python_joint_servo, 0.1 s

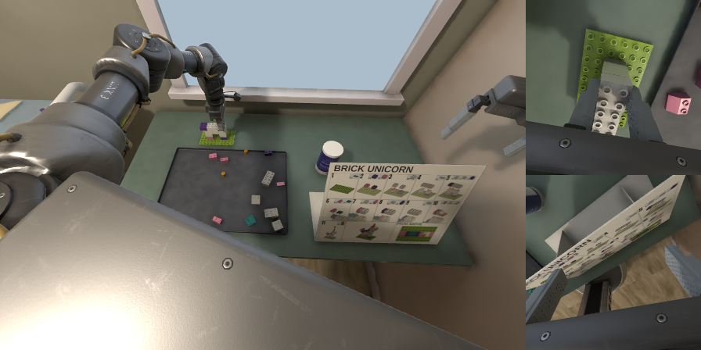R joints 130 30 -127 96 -72 33 150, 543 -287 387, 0 0 -100, 0 -100 0, 110. L joints 88 32 -127 52 -58 21 -133, 626 442 86, 0 0 -100, -93 -35 0, 30. Torso joints 762. Head 23 58. Camera 114 27 693, 48 20 -85, 39 -92 0
right.servo_j([2.276, 0.520, -2.213, 1.681, -1.259, 0.568, 2.624])
right.gripper.move(0.110)
left.servo_j([1.544, 0.553, -2.211, 0.900, -1.020, 0.365, -2.319])
left.gripper.move(0.030)
torso.move(0.762)
head.move(0.400, 1.019)

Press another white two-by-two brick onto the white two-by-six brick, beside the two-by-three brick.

right.servo_j([2.274, 0.516, -2.213, 1.676, -1.259, 0.569, 2.622])
left.servo_j([1.529, 0.545, -2.214, 0.879, -1.010, 0.371, -2.324])
left.gripper.move(0.025)
